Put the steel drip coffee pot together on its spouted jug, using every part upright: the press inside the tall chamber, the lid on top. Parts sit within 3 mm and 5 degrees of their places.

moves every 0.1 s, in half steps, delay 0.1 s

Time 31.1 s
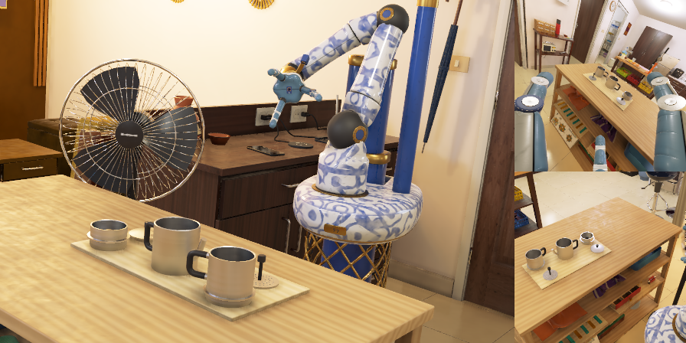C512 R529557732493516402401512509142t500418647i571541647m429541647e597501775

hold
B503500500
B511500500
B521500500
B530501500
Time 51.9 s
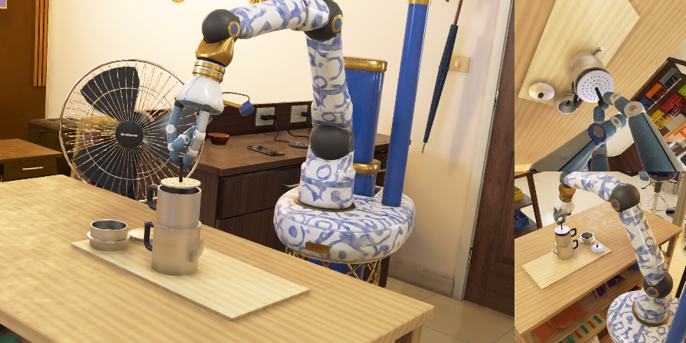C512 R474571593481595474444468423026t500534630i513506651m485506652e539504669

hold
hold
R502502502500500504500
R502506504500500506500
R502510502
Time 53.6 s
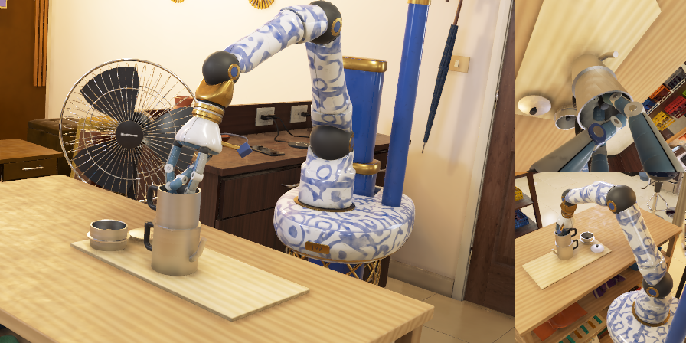C512 R474591593479594474445467423026t500534630i513506651m485506652e539505666

R502508504i501506505m499503504e510500494
R504510504500500500500i500507504m500502503e504500498
R502508506
R500504504i498500499m501499500
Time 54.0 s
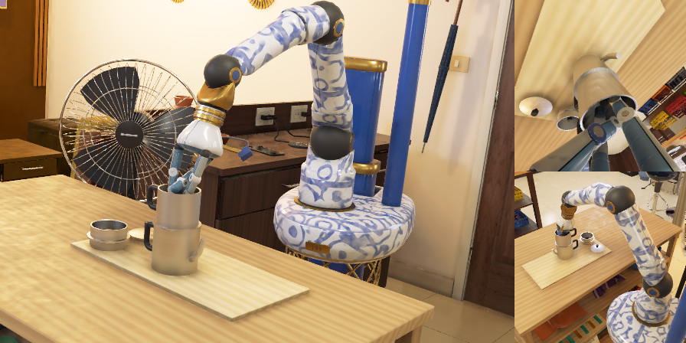C512 R475593594478594475445467423032t500534630i515513656m484509656e540506665

R500502502i501501500
Ri500499500
Ri499499500
Ri503498500m499501500
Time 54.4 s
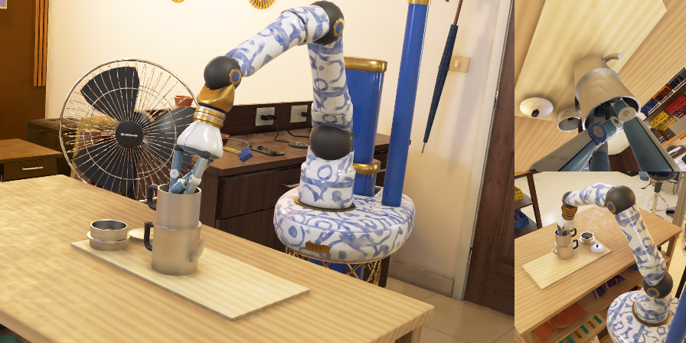C512 R475593594478594475445467423032t500534630i515514656m484508656e540505666

hold
Ri503498500
Ri503498500m499501500
Ri502499500m499501500
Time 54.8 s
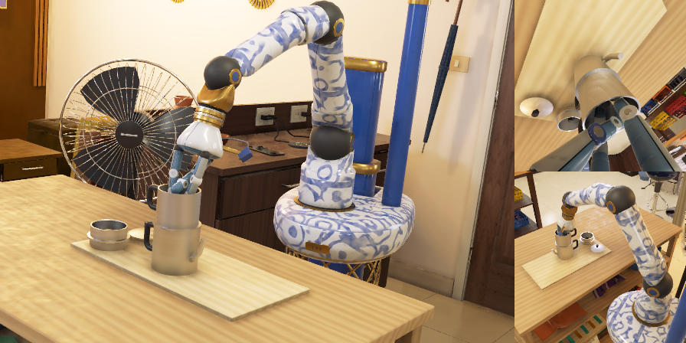C512 R475593594478594475445467423033t500534630i518510656m483509656e540505666

hold
Ri501501500m499501500
Ri501501500m499501500
Ri501501500m499501500
Ri501501500m499501500
Ri501501500m499501500
Ri501501500m499501500
hold
R500496500i501501500m499501500
R500486500
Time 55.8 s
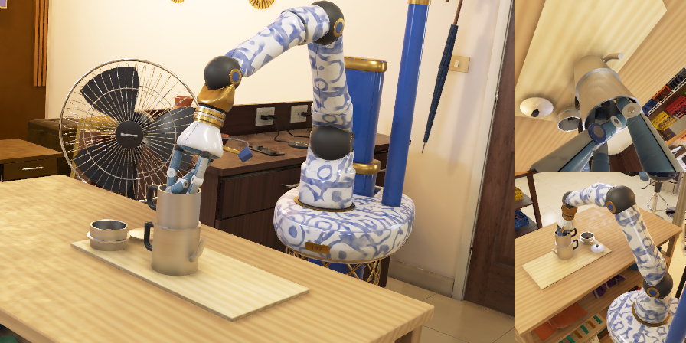C512 R475593594478594475445467423037t500534630i520512656m481511656e540505666

R500472500i501500500m499500500
R500458500i501500500m499500500
R500446500i501500500m499500500
R502440498i501501500m499501500
